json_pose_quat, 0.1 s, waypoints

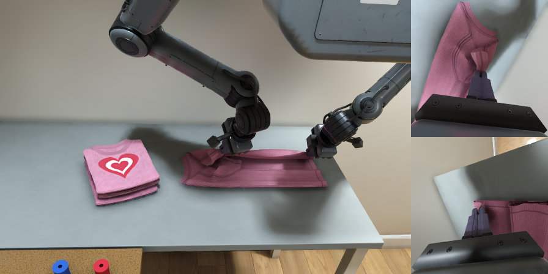R 319 -146 827, 55 0 -84, -84 0 -55, 4. L 269 147 875, 52 18 -84, 79 26 55, 3. Base. Camera -527 294 1476, 81 -9 -57, -6 -100 6
{"right": {"position": [0.319, -0.146, 0.827], "rotation": [0.201, -0.677, 0.678, -0.202], "gripper": 0.004}, "left": {"position": [0.269, 0.147, 0.875], "rotation": [0.165, 0.560, 0.777, 0.233], "gripper": 0.003}, "base": [0.000, 0.000, 0.000]}

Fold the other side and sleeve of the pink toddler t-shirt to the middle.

{"right": {"position": [0.315, -0.146, 0.823], "rotation": [0.221, -0.671, 0.672, -0.221], "gripper": 0.001}, "left": {"position": [0.259, 0.146, 0.863], "rotation": [0.170, 0.532, 0.788, 0.260]}}
